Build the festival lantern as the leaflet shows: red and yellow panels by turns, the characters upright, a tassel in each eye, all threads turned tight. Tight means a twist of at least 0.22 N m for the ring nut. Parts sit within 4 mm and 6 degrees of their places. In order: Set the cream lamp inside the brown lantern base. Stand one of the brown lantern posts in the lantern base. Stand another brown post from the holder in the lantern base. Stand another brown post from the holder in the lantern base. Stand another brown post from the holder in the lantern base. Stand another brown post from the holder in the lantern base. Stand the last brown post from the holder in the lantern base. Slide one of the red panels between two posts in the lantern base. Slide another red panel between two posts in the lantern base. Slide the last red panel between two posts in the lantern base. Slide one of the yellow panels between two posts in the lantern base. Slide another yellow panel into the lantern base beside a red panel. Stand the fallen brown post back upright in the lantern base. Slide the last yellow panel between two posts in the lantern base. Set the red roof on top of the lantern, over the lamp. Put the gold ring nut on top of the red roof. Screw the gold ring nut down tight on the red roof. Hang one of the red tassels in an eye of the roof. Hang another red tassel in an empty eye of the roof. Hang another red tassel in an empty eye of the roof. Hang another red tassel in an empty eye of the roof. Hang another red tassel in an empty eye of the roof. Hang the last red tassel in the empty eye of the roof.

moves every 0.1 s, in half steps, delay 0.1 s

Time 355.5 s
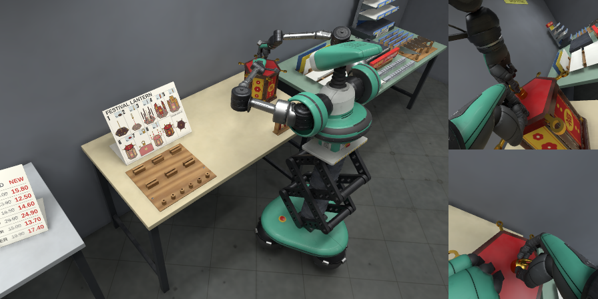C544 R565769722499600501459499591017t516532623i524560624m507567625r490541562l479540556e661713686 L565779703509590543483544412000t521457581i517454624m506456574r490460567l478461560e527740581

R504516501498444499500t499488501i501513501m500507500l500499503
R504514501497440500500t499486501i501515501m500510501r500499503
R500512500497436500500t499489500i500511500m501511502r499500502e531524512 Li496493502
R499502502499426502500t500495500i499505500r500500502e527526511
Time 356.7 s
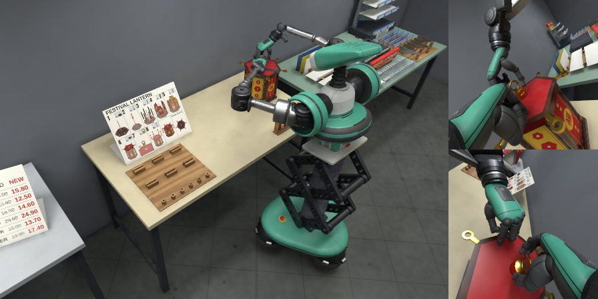C544 R566771722500600500406500465037t515520624i523573625m506573625r490540566l478539559e657732689 L565779703508590543483544412000t521456580i516449626m506456574r490460567l478461560e527740581

Rt499505499i500501499m500501499r500500499
R498502503501506498500t499515496i499499498m500500498r500500497l501500498e509492502 Li498503499
R500502503501536498500t500526492i499494497m499495496 Li499504499
R500502500501556498500t500527492i499492498m499492497r500500497l501501497 Li499504498
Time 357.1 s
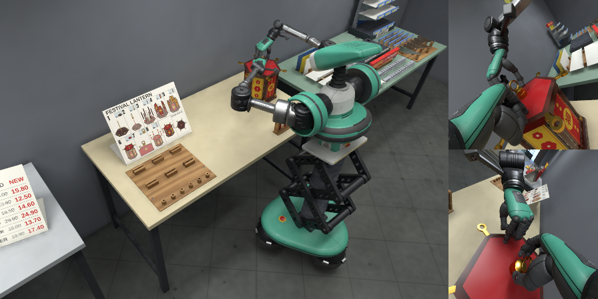C544 R566771722500600500415500447030t517522624i523566624m506567624r490540565l479539559e648732686 L565779703508590543483544412000t521456580i516448626m506456574r490460567l478461560e528740581

R498500496500568500500t501526492i499492498m500491497r500500497 Li499505498
R497502498500582500500t504525493m500489497r500500497l500500498 Li499503499
R497510498498594499500t503517495i500495499m500492498r500500497l500500498e566460506 Li498503499
R498512499500598500500t503510497i500499500m499494499r500500497l500500498
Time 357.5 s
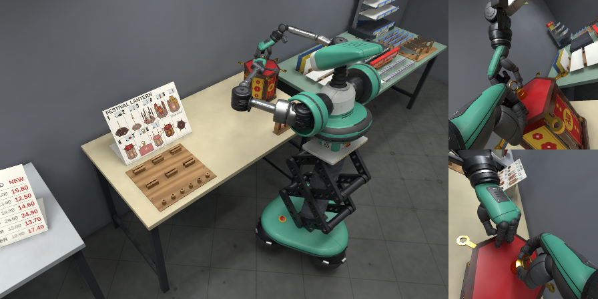C544 R566770722501600500400501492015t513532622i522560623m506565623r490540561l479540556e665729691 L565779703508590544483544412000t521456580i517449625m506456574r490460567l478461560e528740581

R500514500500598500500t504504500i500502502m499496500r500501498l500501498 Li499505498
R502514501498598499500i500503501m499497500l500501499 Li499506498
R505516507498600499500e475456483 Li499505498
R508516509500600497500t501503499i500500499m499495499r499501501l500500501e456460478 Li499506498
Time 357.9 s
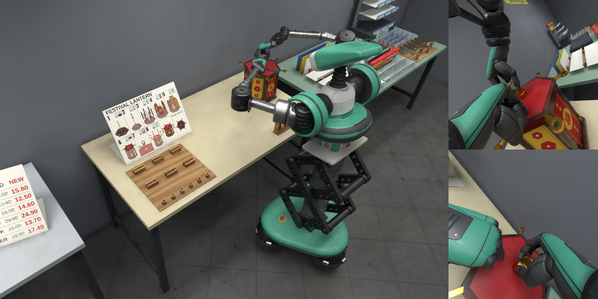C544 R565769721500600500418500557014t515535622i523561624m507567624r490541558l479541553e669719689 L565779703508590544483544412000t521456580i516448626m506456574r490460567l478461560e528740581

R511516509500582497500t500503499i500497500m499492499e451476482 Li500507497
R511516506500546497500t499498501i501500501m499494500r500500502e473490489
Rm499493500l501499501 Li500507497
Rr500500502l501499501
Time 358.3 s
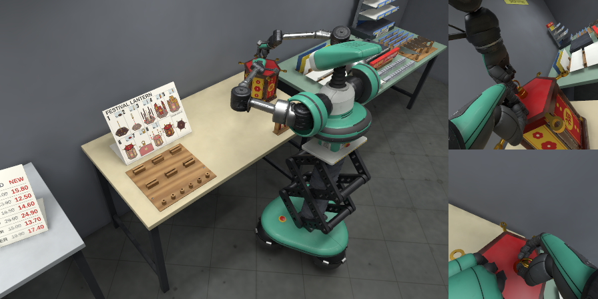C544 R564769722498600501458499591012t516537622i523560624m508569624r490542560l478541554e661712686 L565779703509589544483545412000t521456580i517450625m506456574r490460567l478461560e528740581

Rl501499501
Rt500499500r500500501l500500501 Li499504499
Rl500500501 Li499504498
Li500506498
Li500507497
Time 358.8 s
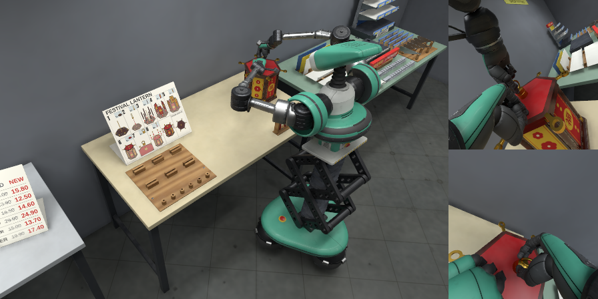C544 R564769722499600501459499591016t515534623i524561625m508569625r490541562l479540556e660712685 L565779703509590544483545412000t521456580i517450625m506456574r490460567l478461560e528740581

Li501509497
hold
Li501509496
hold
Li501507497
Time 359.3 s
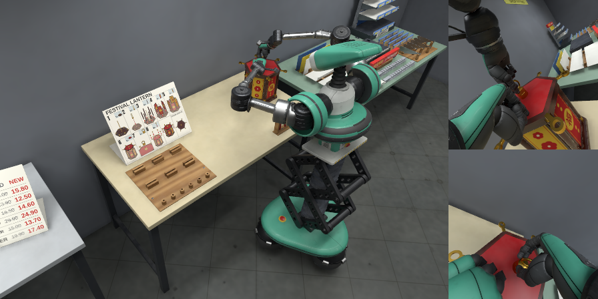C544 R565769722499600501459499591016t515534623i524561625m508568625r490541562l479540556e661712685 L565779703509590544483545412000t521456580i517452624m506456574r490460567l478461560e528740581

hold
Li500505497
Li501507497
Li500506497
Li500505498
R509516502 Li501507497
R509516502498498499500m499495499r500500501 L497504498
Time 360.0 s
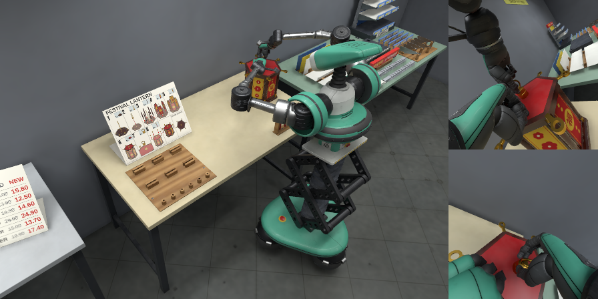C544 R565769722499600501459499591015t515534623i524561625m508567625r490541562l479540556e661712685 L566779703509589544483545412000t521456580i517453624m506456574r490460567l478461560e528740581

R509516502498482499500t500495501i500505501m499499500r500500502l500500501 L493476492497498500500i501508497
R507514501497468498500t500488502i500510501m499505501l500499502 L483452479496494502500i501508496e490468480
R508514499497460498500t499485502i500512501m499509502r500500502l501499503 L462450455494484501500i499498501e482466452
R506512499498464499500t499488501i500509500m499510502r500500502l500500502 L443470430492476501500i498493503e476478430
